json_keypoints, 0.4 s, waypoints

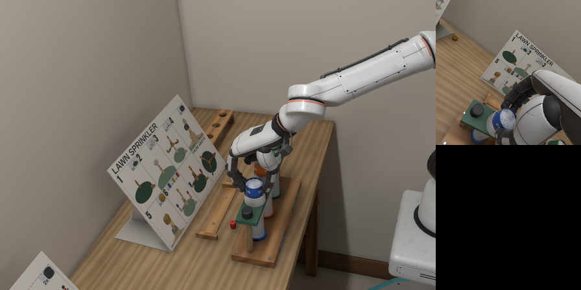R 538 226 209, 0 -3 -100, 100 0 0, 39, tips 22 35 177, 34 95 178, 9 96 178, -14 61 80, -31 60 72. Base. Camera 147 1163 1046, 38 -73 -57, -91 -40 -9
{"arm": {"points": [537.3, 228.9, 329.4, 508.3, 225.8, 209.3, 567.2, 226.0, 209.5], "thumb": [21.6, 35.3, 176.7], "index": [33.8, 94.6, 177.7], "middle": [9.0, 96.2, 177.9], "ring": [-14.1, 60.5, 79.5], "little": [-31.1, 59.6, 71.9]}, "base": [0.0, 0.0, 0.000]}

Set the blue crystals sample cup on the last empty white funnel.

{"arm": {"points": [537.7, 227.2, 329.6, 515.9, 224.0, 209.6, 560.5, 224.2, 209.8], "thumb": [21.6, 39.5, 176.1], "index": [33.4, 93.0, 177.9], "middle": [8.4, 94.0, 177.7], "ring": [-14.2, 61.3, 78.7], "little": [-30.3, 59.2, 72.3]}, "base": [0.1, 0.1, 0.000]}
